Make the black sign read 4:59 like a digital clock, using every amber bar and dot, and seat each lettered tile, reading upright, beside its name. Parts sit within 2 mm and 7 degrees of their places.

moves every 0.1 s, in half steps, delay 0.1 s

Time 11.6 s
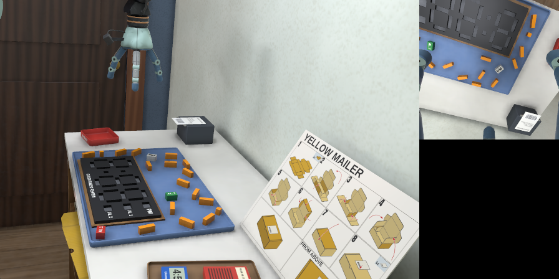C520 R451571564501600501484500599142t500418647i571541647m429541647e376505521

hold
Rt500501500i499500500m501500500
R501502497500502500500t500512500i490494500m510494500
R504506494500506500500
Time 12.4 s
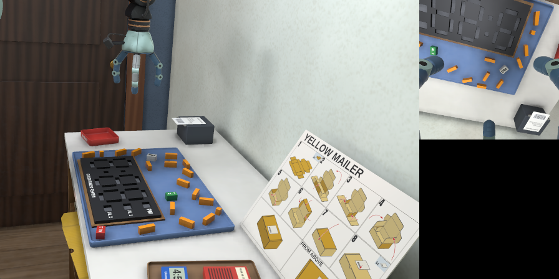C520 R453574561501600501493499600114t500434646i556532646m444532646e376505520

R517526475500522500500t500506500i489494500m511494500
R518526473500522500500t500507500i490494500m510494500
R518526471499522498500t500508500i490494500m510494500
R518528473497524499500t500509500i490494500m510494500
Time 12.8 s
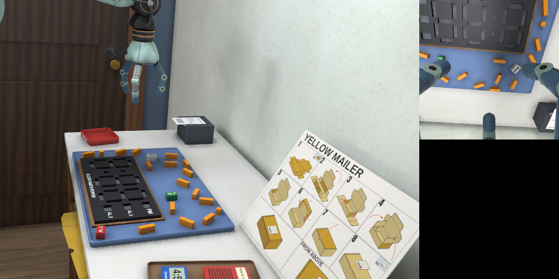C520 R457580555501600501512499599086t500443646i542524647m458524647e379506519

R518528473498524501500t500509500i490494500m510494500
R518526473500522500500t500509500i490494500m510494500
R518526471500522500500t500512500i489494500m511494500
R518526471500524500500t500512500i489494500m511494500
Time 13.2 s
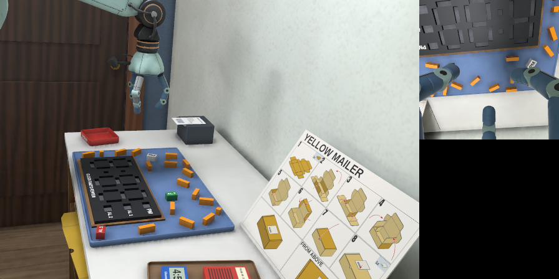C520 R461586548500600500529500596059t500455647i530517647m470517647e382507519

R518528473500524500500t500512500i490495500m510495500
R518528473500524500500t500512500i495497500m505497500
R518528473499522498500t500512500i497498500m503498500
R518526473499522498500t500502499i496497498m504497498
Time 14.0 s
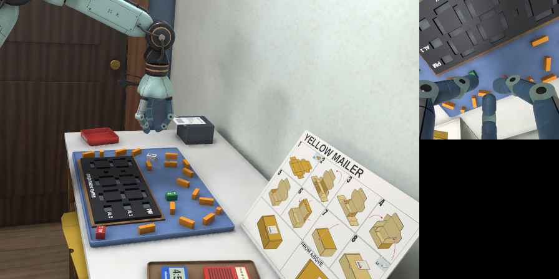C520 R470599536500600500561500579016t500479644i512507643m488507643e389511518

R518526473499524498500t500501500i499500500m501500500
R518526473499524498500t500496502i509505504m491505504
R518528471500524500500t500498501
R518528473500522500500
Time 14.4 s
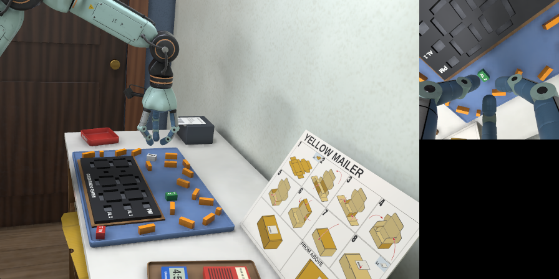C520 R474605530500600500575500567026t500478646i518510646m483510646e394513516

R518528473500522500500
R518526473499524498500
R518526471499524498500
R518528471500524500500
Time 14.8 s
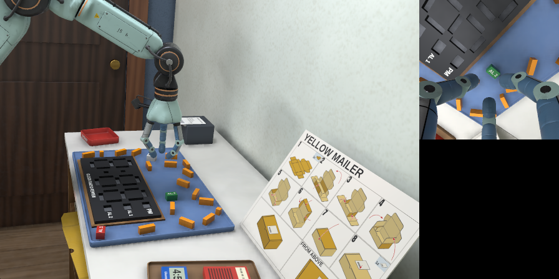C520 R478610525500600500584500554030t500477647i520511647m481511647e397516515

R518528473500524500500
R518528473498522501500
R518526473498522501500
R518528471500524500500
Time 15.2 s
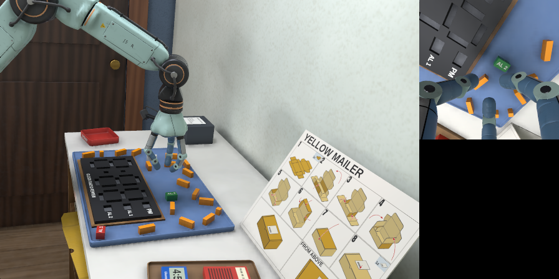C520 R482616519500600500592501539030t500477647i520511647m480511647e402519514

R518528473499524498500
R518526473499524498500
R517524475500522500500
R515524476500518500500
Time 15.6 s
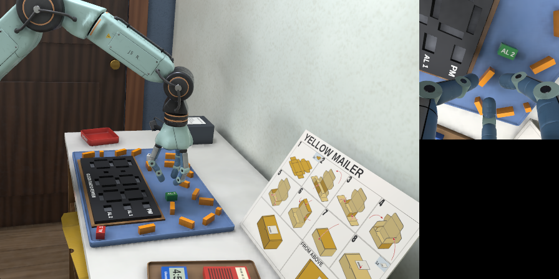C520 R486622513500600500598500521030t500477647i520511647m480511647e407523512

R513520481500516500500
R510516484500514500500
R505510490499508498500
R504506494499504498500
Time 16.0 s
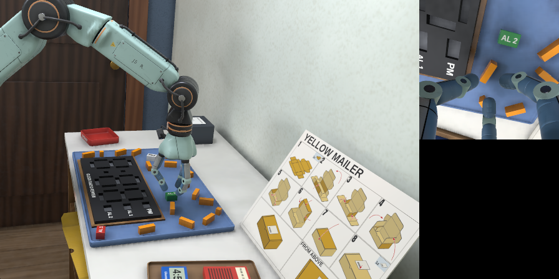C520 R488626509500600500600500510030t500477647i520511647m480511647e410526510

hold
hold
hold
R501514502
R503530501
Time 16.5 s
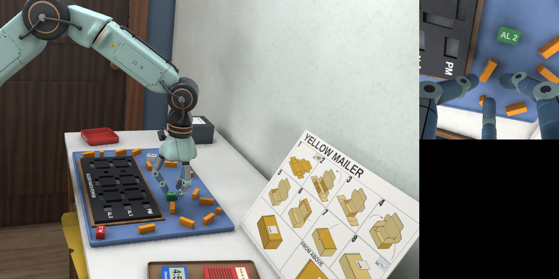C520 R489627508500600500600500509030t500477647i520511647m480511647e411527510

R504532501
R503524501
R500512500
R500504500
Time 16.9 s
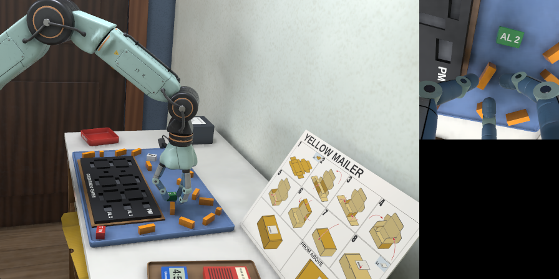C520 R490632508500600500600500509030t500477647i520511647m480511647e413529510

hold
hold
R499512498
R501522497
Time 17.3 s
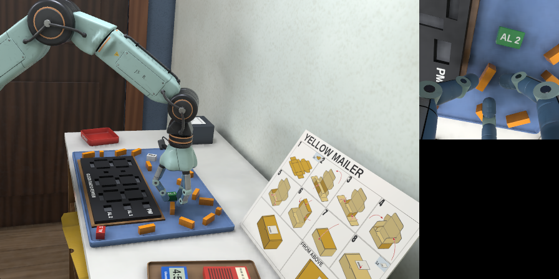C520 R490634508500600500600500509030t500477647i520511647m480511647e414530510

R501522497
R500518500t500505500i496498500m504497500
R498512501
Rt500505500i496497500m505497500
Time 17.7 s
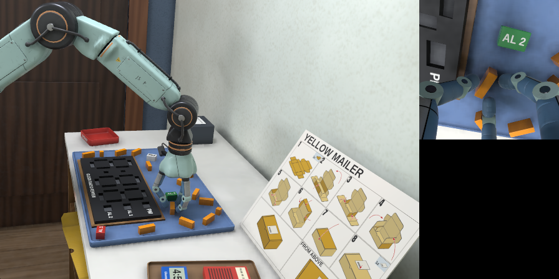C520 R490638508500600500600500509025t500479647i518511647m482510647e415531509

Rt500505500i496497500m505498500
R502500499t500505500i496497500m505498500
Rt500499500i495497500m501499500
Rt500502499i498499499m502498499
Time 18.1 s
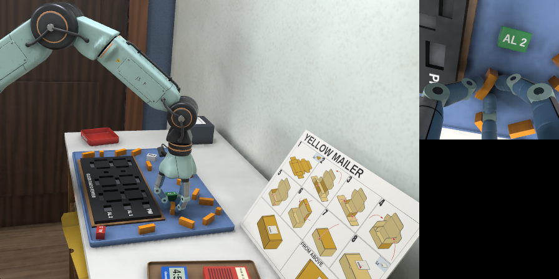C520 R490638508500600500600500509017t500483647i514508647m487509647e415532509

R500498500t500506497i495497497m505496497
R500480500t500508497m506496497
R495462504
R475458519501492502500t500506498i498496498m502496498
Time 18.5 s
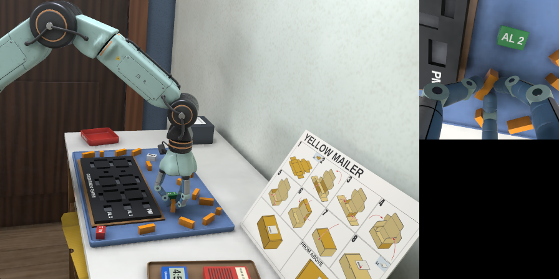C520 R490635508500600500600500509013t500484647i511508646m490508646e414531509

R453464536499482504500i498495498
R430480557499474509500i499495499m500496499
R418496565499470509500
R433508552498474507500i497497498m503497498
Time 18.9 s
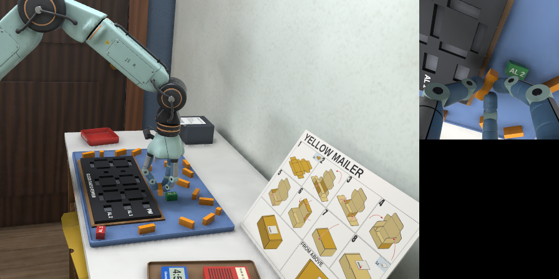C520 R477629518497600499597504523012t500483647i511507646m490508645e407523513

R454514534498482507500
R478522516
R496524506501498502500
R500516500
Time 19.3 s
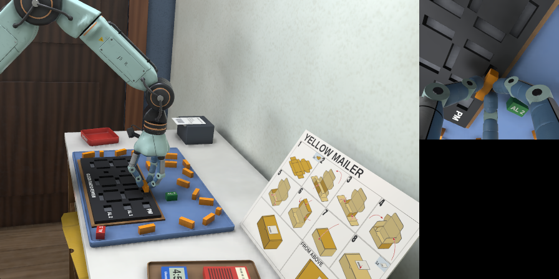C520 R469633524494600497594507534012t500484647i510508645m491508645e403521516

hold
R500500500
hold
hold
R499502498499500503500
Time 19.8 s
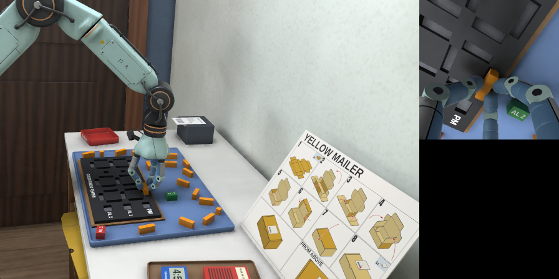C520 R469634524493600498594507534012t500484647i510508645m491508645e404521516

R499502498497500503500
R500506500
R500510500
R500512500
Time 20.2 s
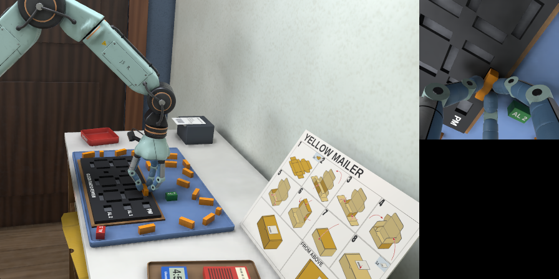C520 R469636524492600496594509534012t500484647i510508645m491508645e405522517

R500512500
hold
hold
hold
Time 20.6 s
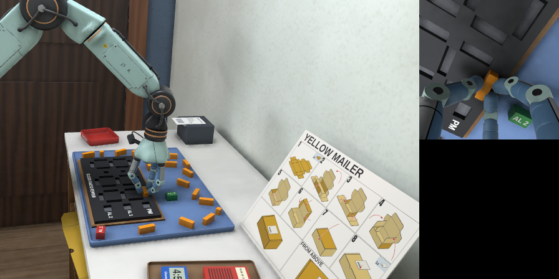C520 R469637524492600496594509534011t500484647i510508645m491508645e406523517

Rt500503499i499498500m501498500
R500498500t500499500i500499500m500499500
Rt500498500i502501500m498501500
Rt500496500i504502500m496502500
Rt500494499i508504500m492504500
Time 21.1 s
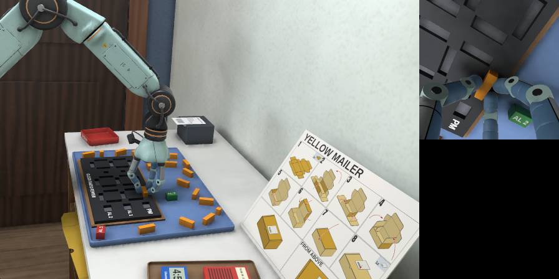C520 R469637524492600496594509534016t500481647i512509645m489509645e405522517

Ri507503501m492503501
Rt500498499i505502501m494502501
R500498500t500498500i505502501m495501501
R500482500m496501501
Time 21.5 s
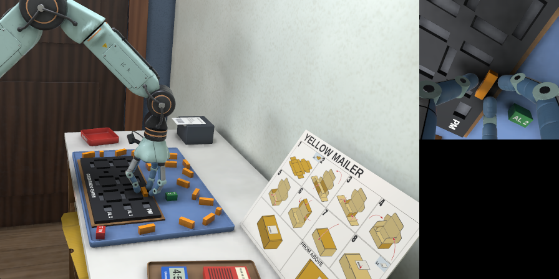C520 R469637524492600496594509534028t500476646i518511646m482512646e405522517

R502468499
R519472500501498497500
R540482500503496495500
R561494499504494492500
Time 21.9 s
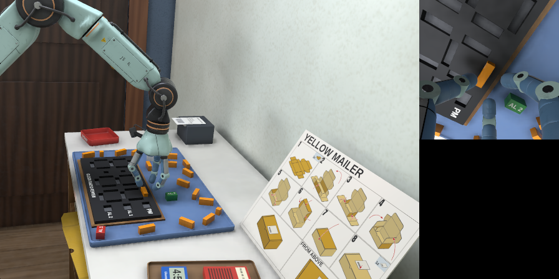C520 R473631524494600497593507535034t500475647i521513646m479512647e405522516

R570502500505494490500
R555510501505496490500
R535516499504498492500
R518510498
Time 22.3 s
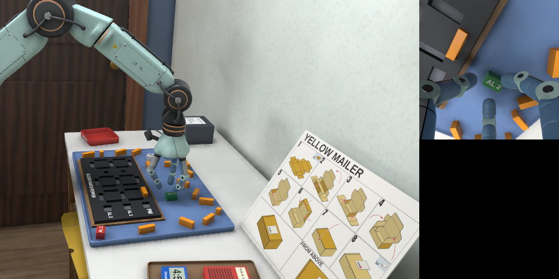C520 R485632524500600500592500538034t500475647i521513647m479512647e410526516

hold
R500500500
hold
R500502500
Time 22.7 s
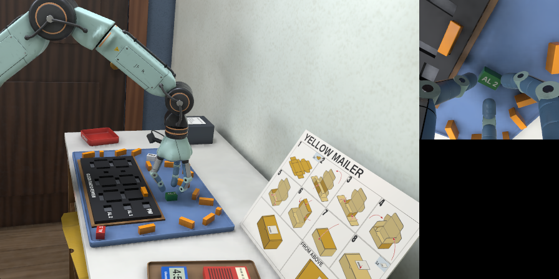C520 R486633524501600500592499539034t500475647i521513647m479512647e411528516

R500512500
R498522501500502500500
R500522500500504500500
R500518500t500505500i496497500m505497500
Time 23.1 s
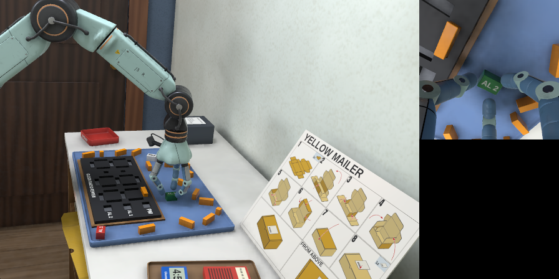C520 R486636524501600500593499538034t500475647i521513647m479512647e412529516

R500512500
Rt500505500i496497500m505497500
Rt500505500i496497500m505497500
R500500500t500503500i496497500m505497500
